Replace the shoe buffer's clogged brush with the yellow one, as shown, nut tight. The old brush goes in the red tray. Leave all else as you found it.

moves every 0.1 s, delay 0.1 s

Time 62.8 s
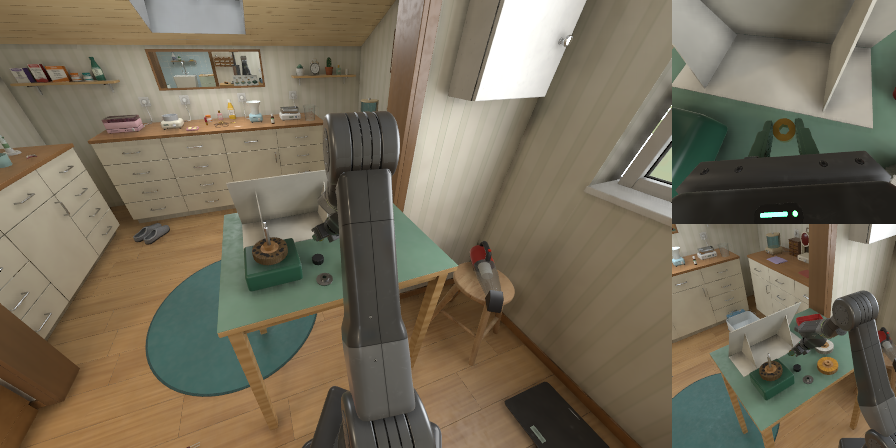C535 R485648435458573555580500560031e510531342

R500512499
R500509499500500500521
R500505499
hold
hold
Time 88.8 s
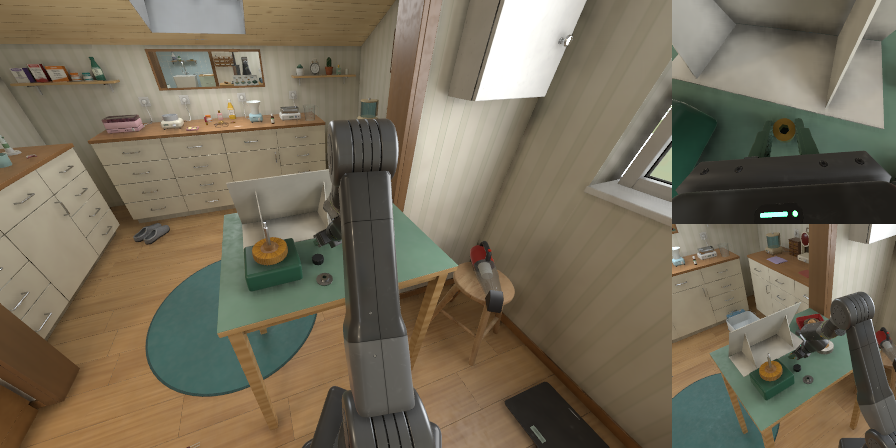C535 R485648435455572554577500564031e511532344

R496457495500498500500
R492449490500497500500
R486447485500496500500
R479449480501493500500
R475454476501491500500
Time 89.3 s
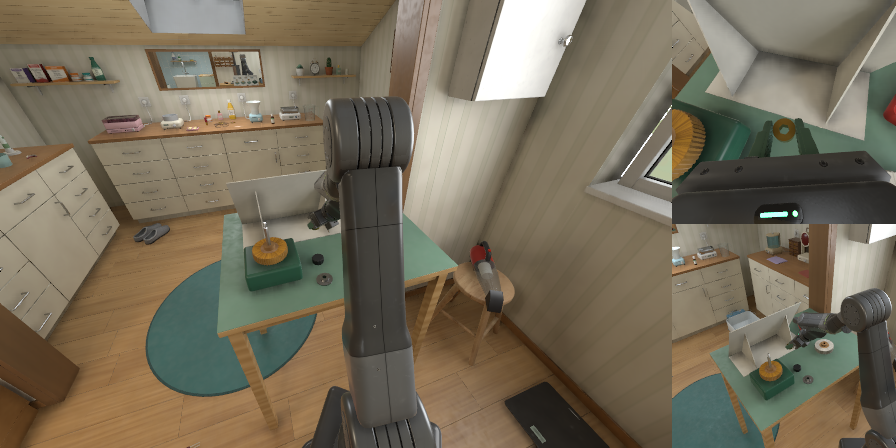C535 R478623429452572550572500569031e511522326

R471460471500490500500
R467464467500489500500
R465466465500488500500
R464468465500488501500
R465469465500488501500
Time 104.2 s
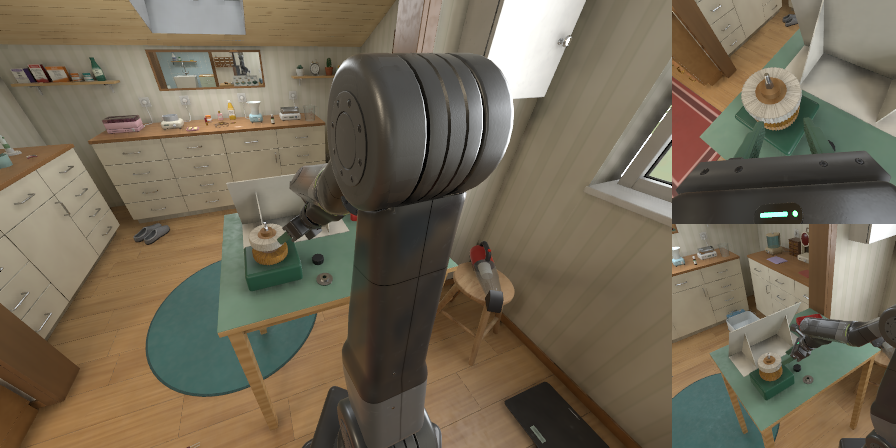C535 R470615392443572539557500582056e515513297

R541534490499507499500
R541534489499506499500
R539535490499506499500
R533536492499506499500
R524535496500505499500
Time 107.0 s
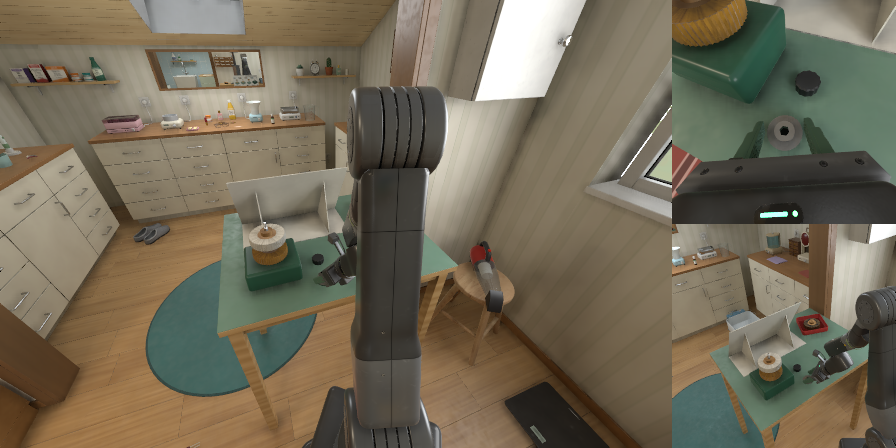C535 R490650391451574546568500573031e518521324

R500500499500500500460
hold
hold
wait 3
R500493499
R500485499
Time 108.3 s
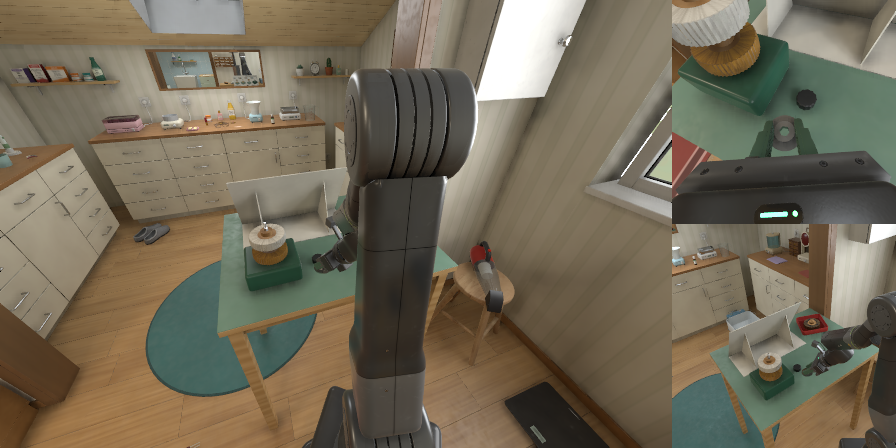C535 R487628391450574544566500575029e517514303

R476450505500496500500
R470454506500495500500
R465457507500494501500
R460462508501494501500
R457466509501493501500
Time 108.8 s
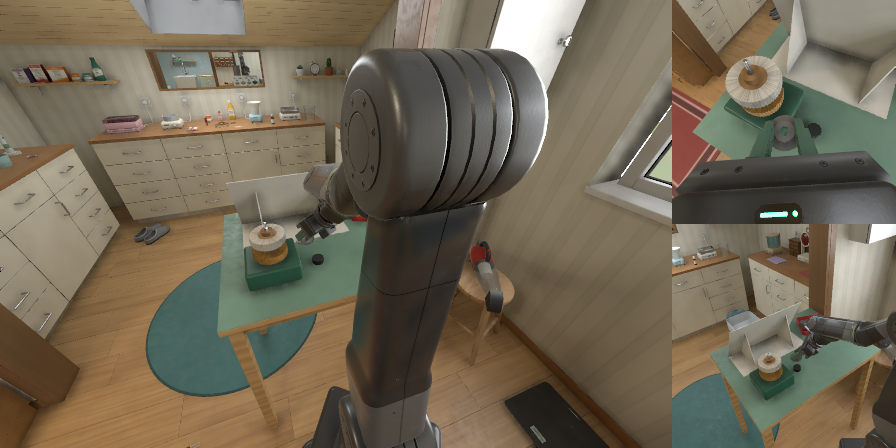C535 R470604395446574540559500581029e517512292

R454471509500492501500
R455476509500492500500
R462487508500494500500
R471497506500495501500
R484506503
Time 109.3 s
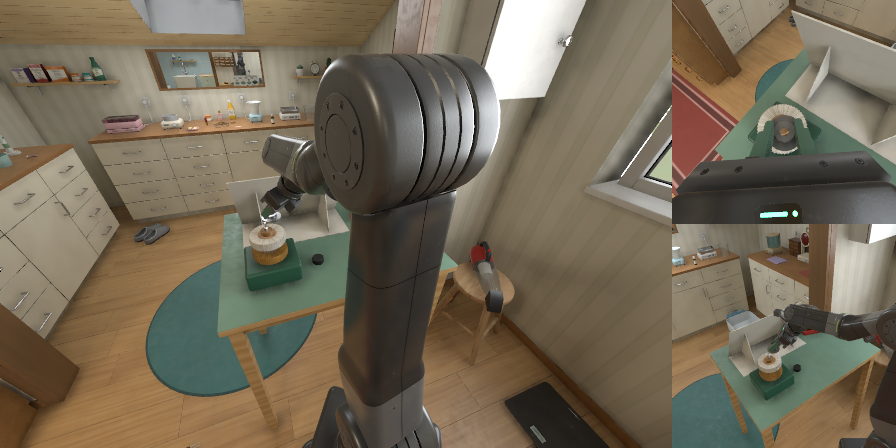C535 R450595399442575533550500587029e511514299

R494510501
R500507500
R501502499
hold
hold
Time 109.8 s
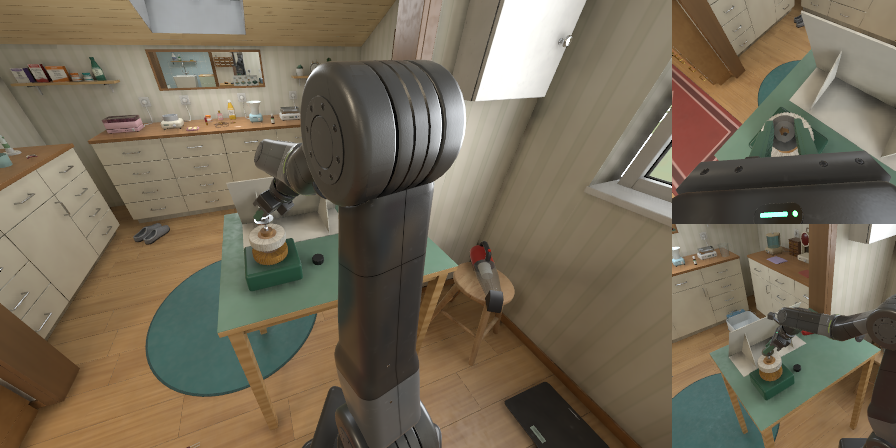C535 R447598399441574532548500588029e510514301

hold
hold
hold
R502499499
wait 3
R501504499500499500500
R501510499
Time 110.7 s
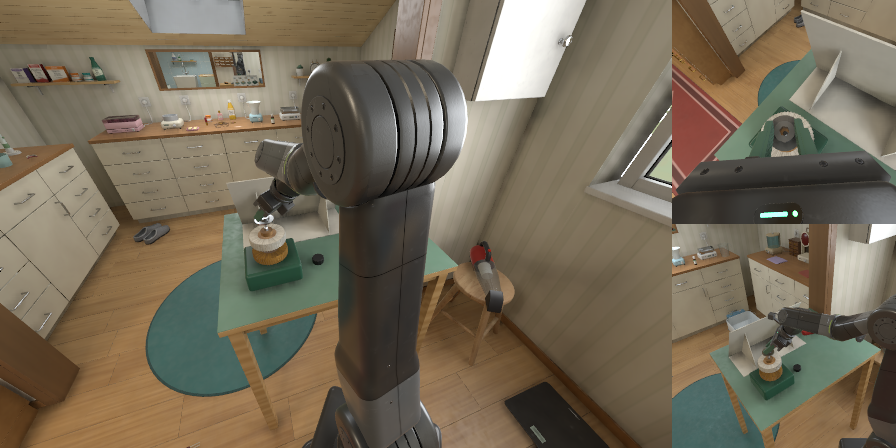C535 R447599399441574532547500588029e510514301

R501514500500499500500
R501515499
R500514499
R500511499501500500521
R501507499
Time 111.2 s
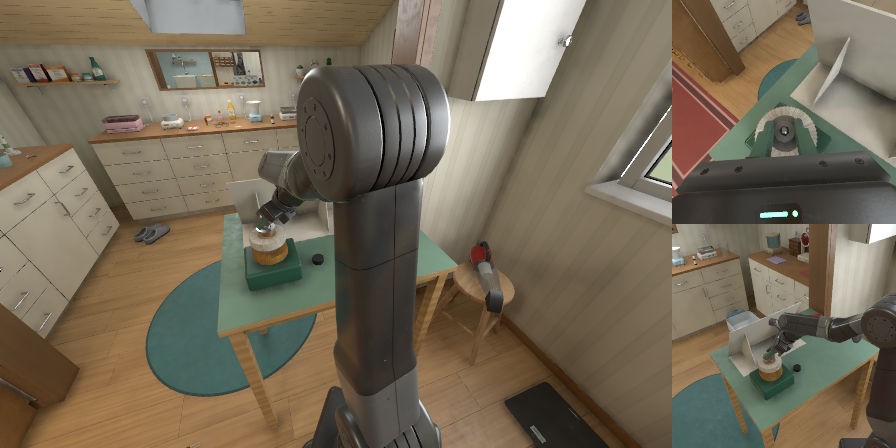C535 R447607399441574532547500588029e508515304

hold
hold
hold
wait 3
R503493498
R506486496500499500517
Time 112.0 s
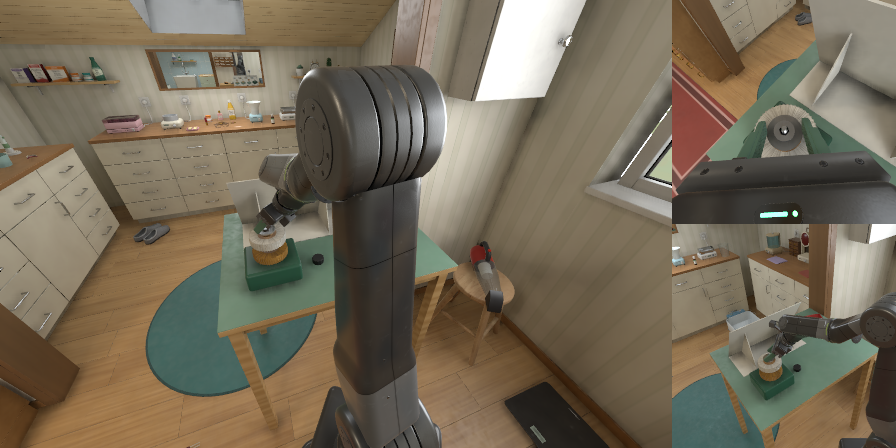C535 R447607399441574532547500588050e509515304

R511479495503496498500
R514475496506491494500
R516480498511482488500
R517487500515474484500
R517496503517469482500
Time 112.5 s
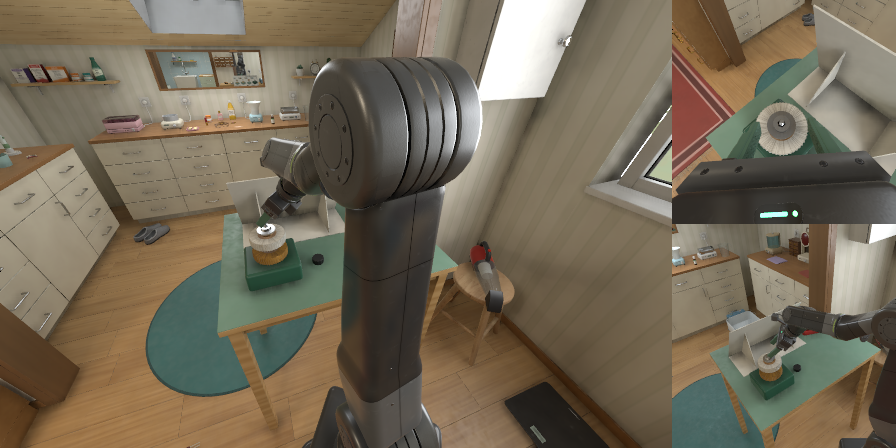C535 R454596398445578529522480596067e512513299

R516500504518467481500
R515505504518465481500
R515507504517464482500
R514508505515464483500
R514509505514464483500
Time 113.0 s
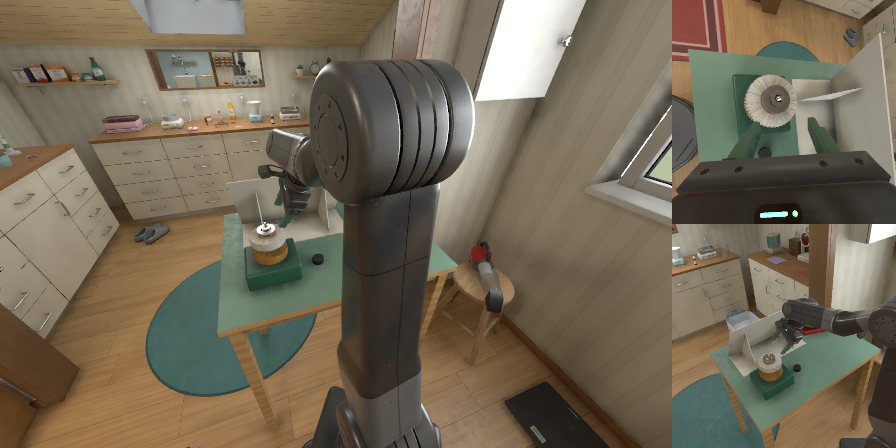C535 R462598400455586524458456579067e511514303

R513510505513463483500
R513511505513462484500
R513512505511461485500
R513512505510461485500
R513512505509460485500
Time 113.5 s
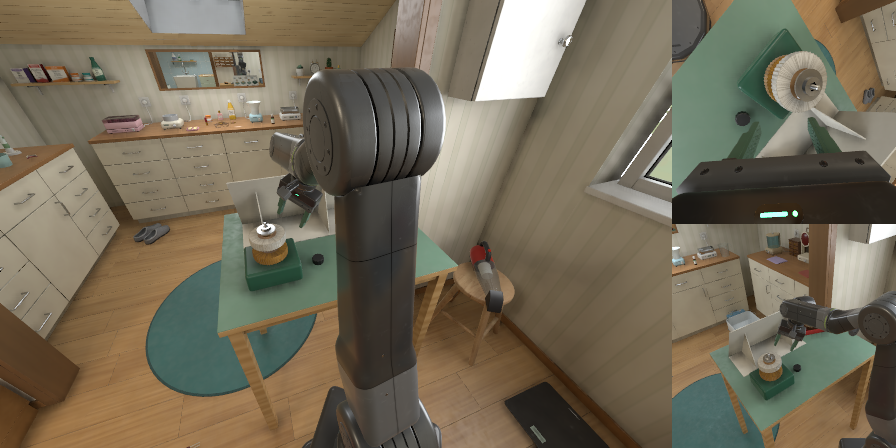C535 R468604403467593517409464520067e508516310

R513514504508460486500
R514515505507459487500
R514516505506459488500
R513517505505459489500
R513518505504459489500
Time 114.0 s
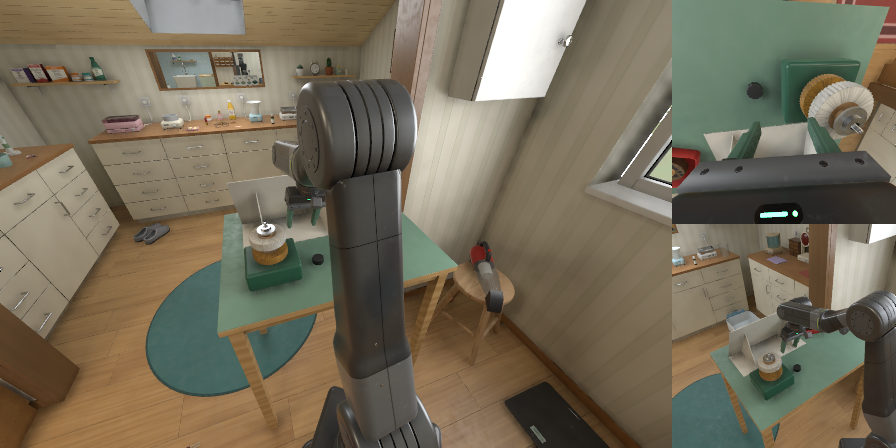C535 R475613406480598510417488446067e505519318

R513520505503458489500
R513523504502458490500
R513529504501458491500
R513535504500459491500
R511540504499465493500
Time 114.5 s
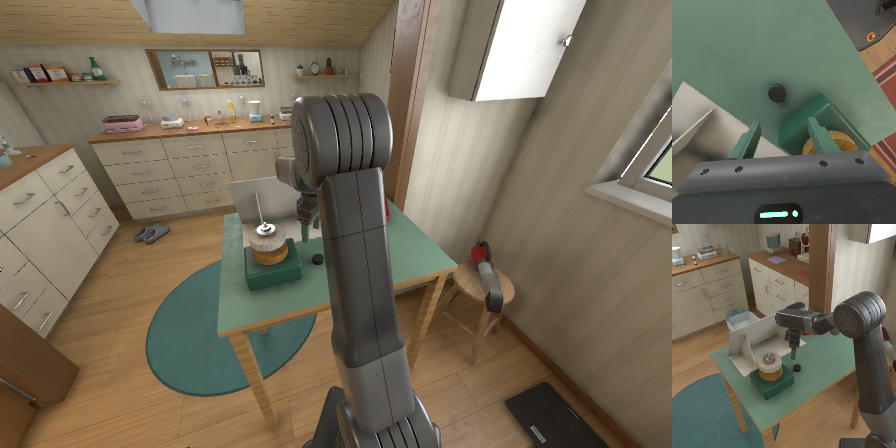C535 R483628410495600502486502401067e501525329

R509542503498473495500
R505533501499485497500
R503520499500494499500
R501508498
hold
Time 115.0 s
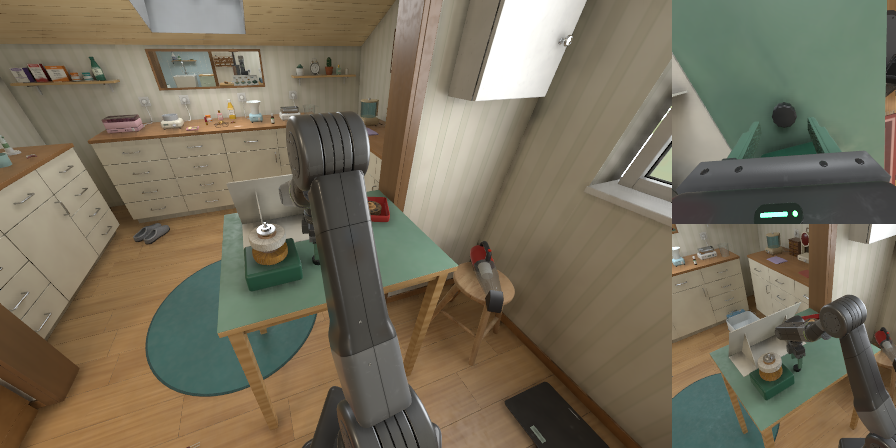C535 R485643411500600500513500401067e498530337

hold
hold
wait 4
R500501499500498500500
R501505499500496500500
R501510499501492500500
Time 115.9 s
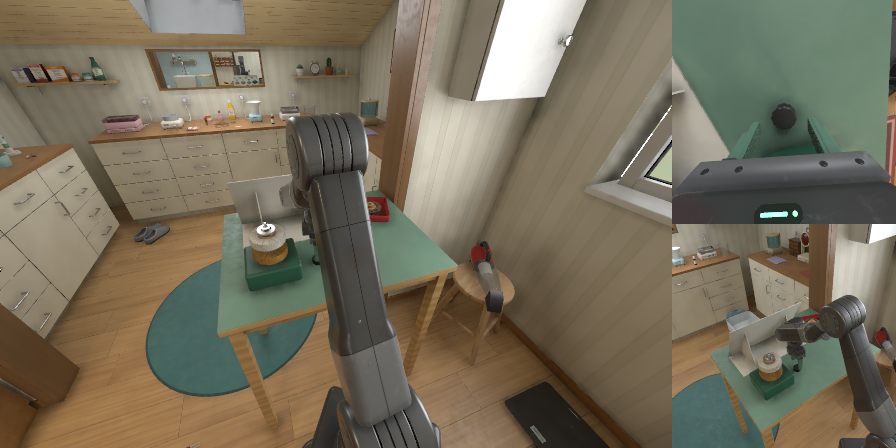C535 R485644411500600500515500401067e498530338

R501514499501490500500
R500514499500490500500
R501511499500491500500
R501509499
R501507498500498500460
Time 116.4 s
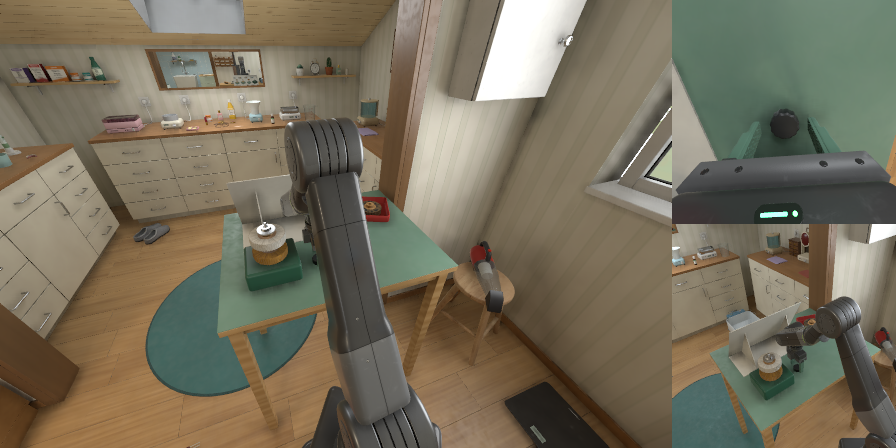C535 R485651411500600500530500405067e496533341

R500504499500500500460
R500501499500500500460
R501500499500500500460
R501499499500500500460
hold
hold
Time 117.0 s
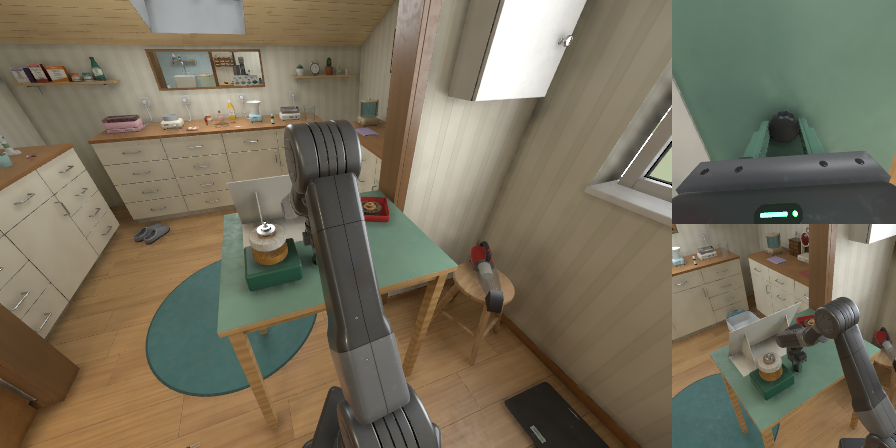C535 R485653411500600500531500405040e496533341

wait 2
R500493499
R500485499
R499472498501498500500
R497462497500495500500
R493453496500490500500
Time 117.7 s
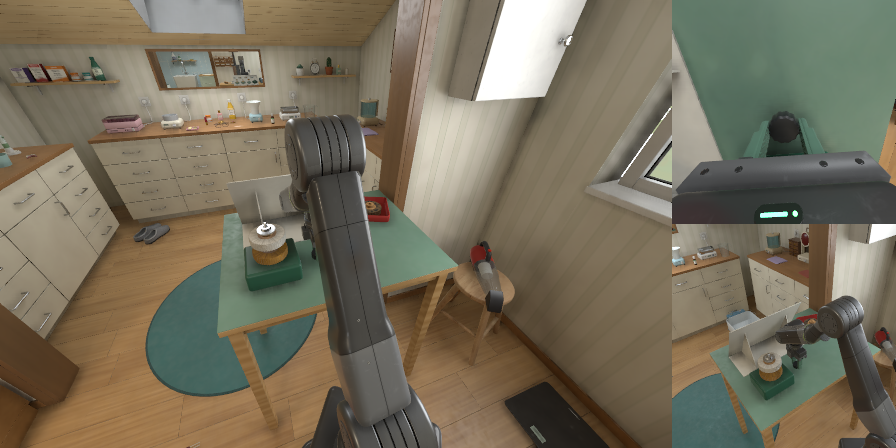C535 R484639410500600500536500407040e498529336

R488450495500485500500
R483450493500478500500
R479452491500472500500
R475456490500467500500
R472460489500464500500
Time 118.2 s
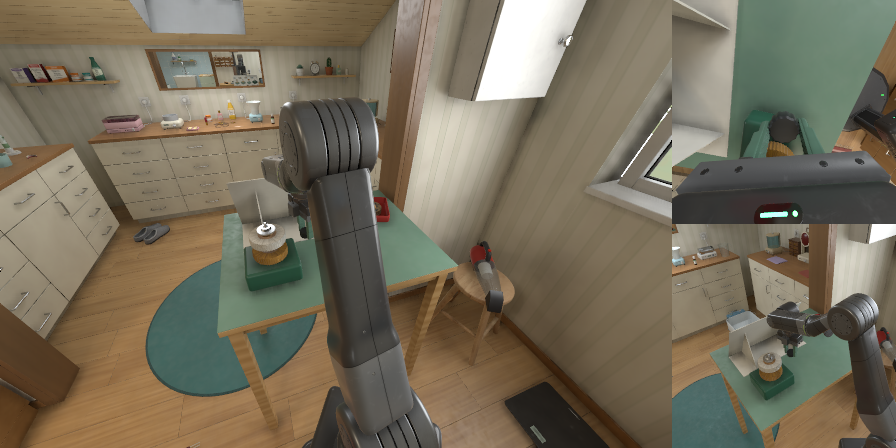C535 R473614406500600501576500435040e499523324

R471465489499463500500
R471468489499463500500
R471470489500462500500
R472471489500462501500
R473475490500464501500
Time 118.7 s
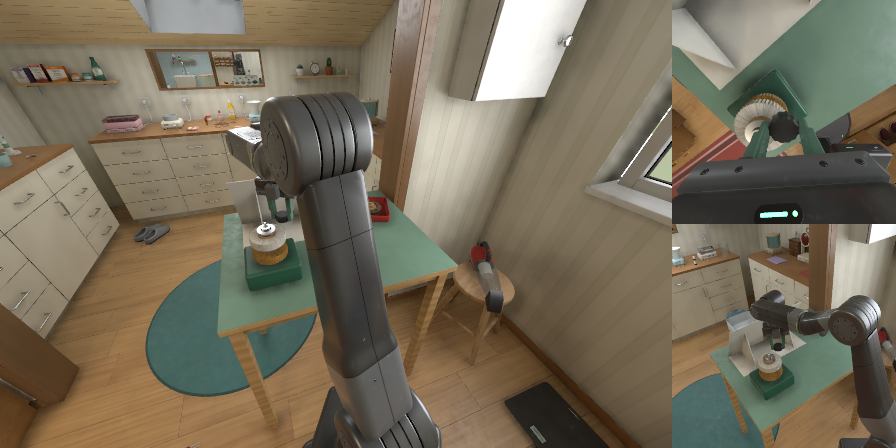C535 R457598401500600500600500499040e495521318

R475482491500467500500
R480497492500474500500
R487510494500482500500
R494515497500491501500
R498513498500497501500
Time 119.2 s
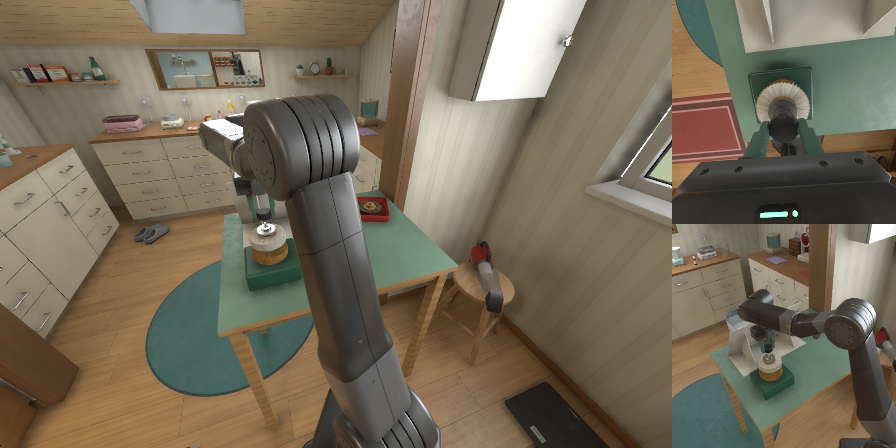C535 R449599398500600500594500534040e492522318

R501507499500499500500
R501502499
hold
hold
R501501500
R501503500
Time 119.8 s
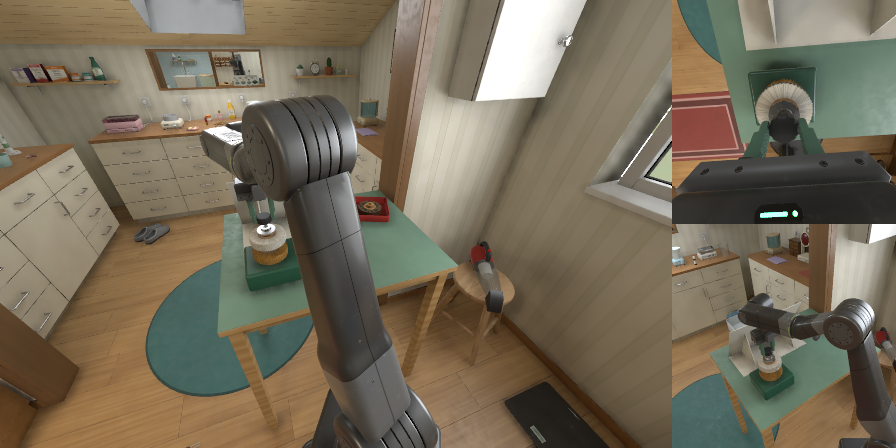C535 R449601398500600500594500535040e492522318

R501506500
R501507499
R501507499
R501506499
hold
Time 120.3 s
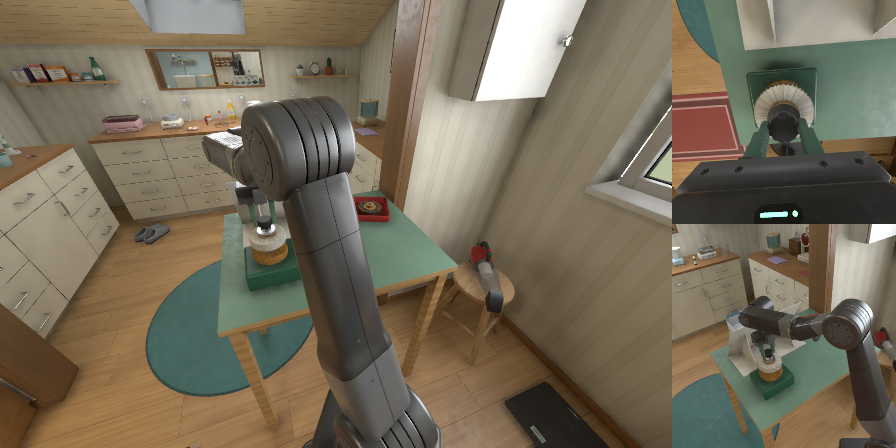C535 R449605398500600500594500535040e491523319

hold
R501501499500512500500
R501501499500526500500
R501501499500539500500
R501501500500549500500
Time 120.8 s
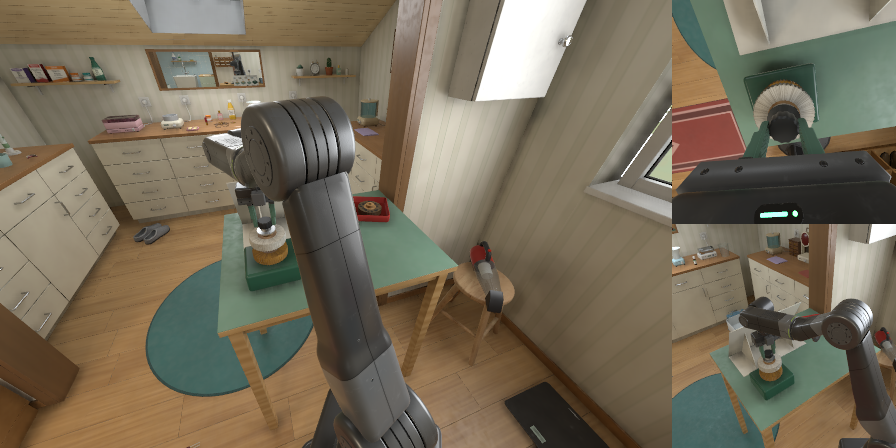C535 R449605398500600500599500510040e491523319

R501501499500554500500
R501501499500555500500
R501501499500556500500
R501501499500556500500
R501501499500555500500
